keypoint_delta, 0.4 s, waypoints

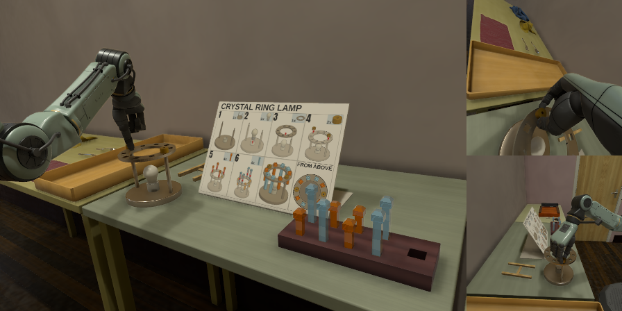R -333 236 985, 0 100 0, -13 0 99, 8, tips 15 37 149, 26 73 150, 8 54 84, -14 50 75. Base. Camera 397, -3 29 96, 100 9 0

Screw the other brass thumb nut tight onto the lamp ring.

R500500500500499493499500504t505495500i495506500m500500499r500500500 B500500500
